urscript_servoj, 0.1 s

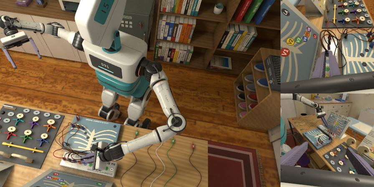R joints 138 115 -100 98 -42 100 -54, 309 -431 353, 42 79 -44, 88 -47 0, 128. L joints 86 50 -98 93 -70 36 -32, 578 111 129, 34 -65 -68, -88 -47 0, 11. Torso joints 317. Base. Camera 639 459 1145, -48 -24 -84, -47 88 2
servoj([2.4145, 2.0050, -1.7469, 1.7059, -0.7383, 1.7414, -0.9502]) # right
rq_move(0) # right
servoj([1.4956, 0.8782, -1.7075, 1.6283, -1.2140, 0.6219, -0.5655]) # left
rq_move(234) # left
set_torso([0.317])
set_base([0.000, 0.000, 0.0000])

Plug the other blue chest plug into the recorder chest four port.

servoj([1.4609, 0.8749, -1.7107, 1.6184, -1.2218, 0.5959, -0.5860]) # left
rq_move(255) # left
set_base([0.000, 0.000, -0.0003])
